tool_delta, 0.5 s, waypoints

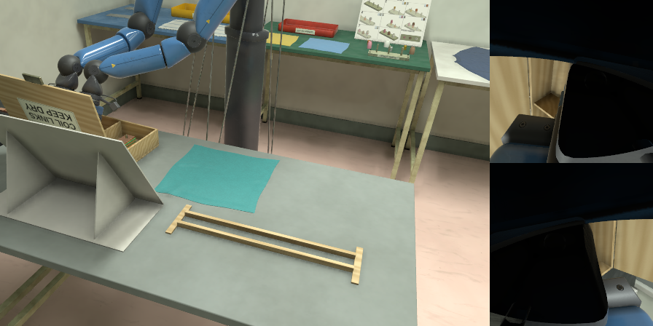R -585 642 1210, -20 86 -47, -33 -52 -79, 4. L -488 640 1167, -20 86 -48, 33 52 79, 4. Base. Camera 672, 3 51 86, 100 -5 0

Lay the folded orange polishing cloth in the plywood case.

R500500500500500500516 L500500500501500500516 B500500500
